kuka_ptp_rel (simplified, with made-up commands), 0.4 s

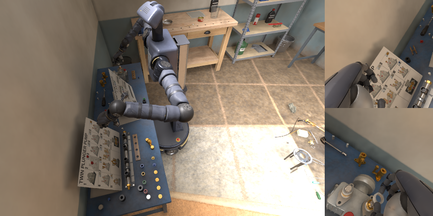R joints 44 101 -79 121 50 -21 50, 391 -425 943, 2 12 -99, 100 0 2, 10, tips 18 29 107, 18 63 108, 6 45 62, -10 43 56, -22 42 51. L joints 111 99 -94 109 104 -71 -19, 419 460 1153, 0 0 -100, -88 48 0, 23, tips 17 -21 106, 16 -73 108, 6 -44 74, -10 -40 66, -21 -39 60. Torso joints 772. Base. Camera 220 984 1860, -11 -62 -77, -98 22 -4

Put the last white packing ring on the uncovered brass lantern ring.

R: PTP_REL {A1 -0.33, A2 -0.65, A3 -1.14, A4 -0.89, A5 -1.72, A6 1.30, A7 0.70}
R: GRIP(0.0)
R: SET_thumb({thumb_x -0.2, thumb_y 0.8, thumb_z -1.6})
L: PTP_REL {A1 0.01, A2 0.05, A3 0.02, A4 0.03, A5 0.01, A6 -0.02, A7 -0.01}
L: GRIP(22.9)
